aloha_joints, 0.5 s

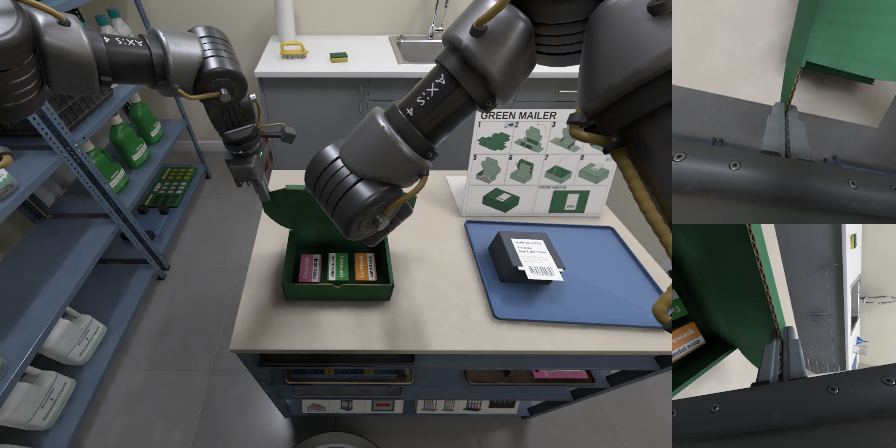R joints 122 -10 -127 121 -74 -37 -46, 565 -50 1139, 83 0 -56, 56 -1 83, 2. L joints 111 15 -124 81 -59 26 -113, 613 159 1081, 2 -10 -99, -100 1 -3, 2. Torso joints 827. Base. Head 0 48. Camera 129 0 1521, 67 0 -74, 0 -100 0
[1.945, 0.269, -2.158, 1.410, -1.032, 0.450, -1.977, 0.02, 2.131, -0.173, -2.222, 2.108, -1.293, -0.641, -0.807, 0.02, 0.827, 0.000, 0.000, 0.000, -0.001, 0.839]

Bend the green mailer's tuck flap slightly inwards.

[1.946, 0.268, -2.159, 1.407, -1.035, 0.458, -1.980, 0.00, 2.188, 0.047, -2.069, 2.002, -1.133, -0.257, -1.218, 0.33, 0.827, 0.000, 0.000, 0.000, -0.001, 0.838]
